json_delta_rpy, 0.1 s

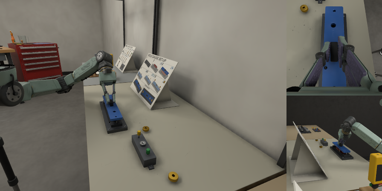R 652 -113 890, -12 -66 -74, -98 17 0, 16. Camera 425 -815 1206, 47 80 -37, 86 -50 2

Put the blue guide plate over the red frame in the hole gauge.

{"arm": {"position": {"x": -0.4, "y": -0.4, "z": -4.7}, "grip": 0.00}}
